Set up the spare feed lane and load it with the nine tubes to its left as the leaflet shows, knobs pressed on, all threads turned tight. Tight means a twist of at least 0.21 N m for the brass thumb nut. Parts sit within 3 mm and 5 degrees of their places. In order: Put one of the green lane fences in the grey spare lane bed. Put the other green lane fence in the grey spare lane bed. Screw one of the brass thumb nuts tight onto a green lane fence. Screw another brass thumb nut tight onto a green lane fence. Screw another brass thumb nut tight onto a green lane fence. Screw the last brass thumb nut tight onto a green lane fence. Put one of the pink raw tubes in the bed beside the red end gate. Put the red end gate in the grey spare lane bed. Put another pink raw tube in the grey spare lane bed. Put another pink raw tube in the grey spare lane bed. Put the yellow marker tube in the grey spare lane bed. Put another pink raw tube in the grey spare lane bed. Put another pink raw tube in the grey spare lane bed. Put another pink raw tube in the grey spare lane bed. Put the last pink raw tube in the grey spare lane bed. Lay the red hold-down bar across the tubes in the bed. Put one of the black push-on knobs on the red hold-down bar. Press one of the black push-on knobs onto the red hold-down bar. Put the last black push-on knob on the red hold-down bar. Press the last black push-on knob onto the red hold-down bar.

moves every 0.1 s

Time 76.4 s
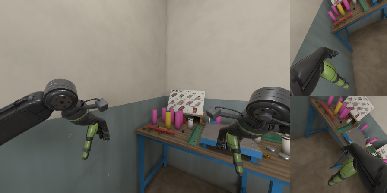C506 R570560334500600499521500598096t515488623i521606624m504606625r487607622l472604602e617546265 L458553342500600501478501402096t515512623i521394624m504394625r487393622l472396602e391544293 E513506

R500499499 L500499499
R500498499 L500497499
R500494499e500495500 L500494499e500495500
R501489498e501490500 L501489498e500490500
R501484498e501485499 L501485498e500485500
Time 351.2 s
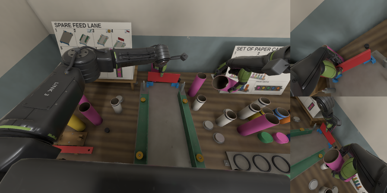C555 R577578321500600500462500592047t515513624i524575625m506577625r490543556l478542551e634548242 L527614374508600497496497400001t514463624i523447625m505447625r490457556l478458551e451555318 E503555

L500503500494497498500
L500502500496497498500
L499500500498499499500
hold
L499498498
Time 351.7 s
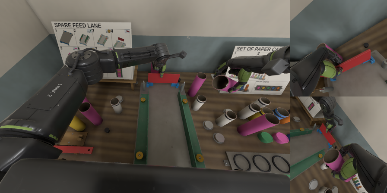C555 R577578321500600500462500592047t515513624i524575625m506577625r490543556l478542551e634548242 L527616374511599490500490401001t514463624i523447625m505447625r490457556l478458551e453557318 E503555

hold
L499499499500500499500
L499501499
L498502499500500498500
L498503498
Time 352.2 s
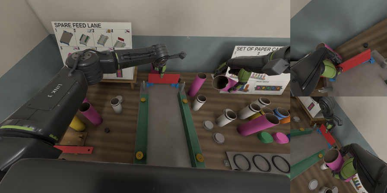C555 R577578321500600500462500592047t515513624i524575625m506577625r490543556l478542551e634548242 L527617374513599490499490401001t514463624i523447625m505447625r490457556l478458551e452558318 E503555

L499504498
L500504498
L499503498500500500500
L499503498
L499504499
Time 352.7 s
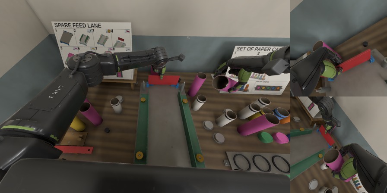C555 R577578321500600500462500592047t515513624i524575625m506577625r490543556l478542551e634548242 L527620374513599490500489401001t514463624i523447625m505447625r490457556l478458551e453560318 E503555

L499504499
L498503498
L498503498
L499504499
L499504499
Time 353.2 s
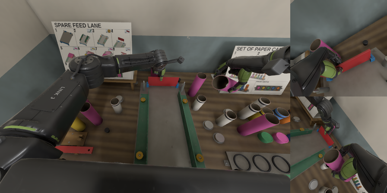C555 R577578321500600500462500592047t515513624i524575625m506577625r490543556l478542551e634548242 L528624374513599490499489401001t514463624i523447625m505447625r490457556l478458551e453562317 E503555

L499503499
L499503499
L499503498
L499502498
hold
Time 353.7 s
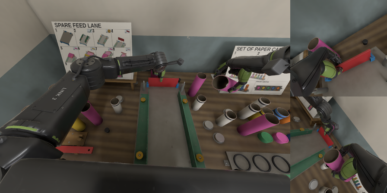C555 R577578321500600500462500592047t515513624i524575625m506577625r490543556l478542551e634548242 L528626374513599490499490401001t514463624i523447625m505447625r490457556l478458551e453563317 E503555

hold
L499498499
hold
hold
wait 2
L499498499
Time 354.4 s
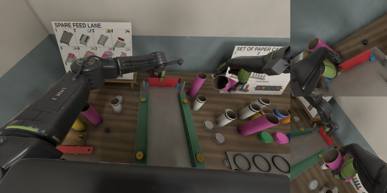C555 R577578321500600500462500592047t515513624i524575625m506577625r490543556l478542551e634548242 L528625374513599490499489401001t514463624i523447625m505447625r490457556l478458551e453563317 E503555

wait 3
L499500499t501492498i499504499m500505498
L498501499t499500500i500501500m500501500
Rt502518498 L498502498t500502500i500498500m500498500
Lt500504500i500496500m500496500
Lt501510500i501488500m500487500r500501502l500501501
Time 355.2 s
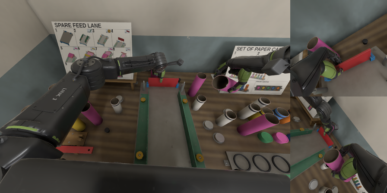C555 R577578321500600500462500592047t516513625i524575625m506576625r490543556l478542551e634548242 L528626374513599489499489401008t514467624i523444625m505443625r490457556l478458551e453563317 E503555

Lt501511500i500486500m500485500r500500504l501503503
Lt501507500m501490500r500501504l500501504
Ll500501503
Lr500503504l501500505
Lr500502504
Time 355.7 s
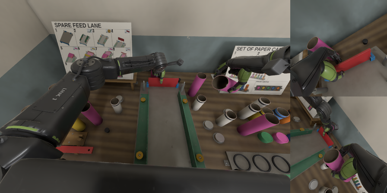C555 R577578321500600500462500592047t516513625i524575625m506576625r490543556l478542551e634548242 L528626374513599490499489401030t515476624i523431625m506431625r490459562l478461556e453563317 E503555

Lr500501504l501500503
hold
L499491500l500500501
L499478501
L498463502
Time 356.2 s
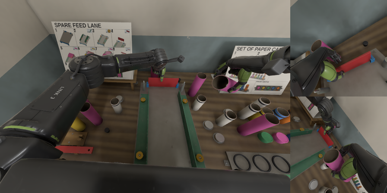C555 R577578321500600500462500592047t516513625i524575625m506576625r490543556l478542551e634548242 L528622374513599490500490401030t515476624i523431625m506431625r490460565l479461559e453561317 E503555

L496453502
L493447499e494471503
L487447496499501500500
L479450491499502501500
L472456486499502501500
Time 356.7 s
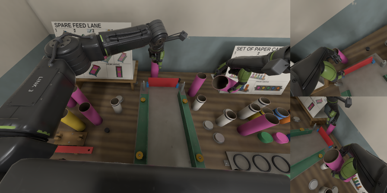C555 R577578321500600500462500592047t516513625i524575625m506576625r490543556l478542551e634548242 L520593372512599489498489401030t515476624i523431625m506431625r490460566l479461560e445547319 E503555

L465463481500503501500
Rt500519497i499492499 L459471477500503501500e456484493
L456480473499504501500e454487490
L454487472498504501500
L453492471499505501500
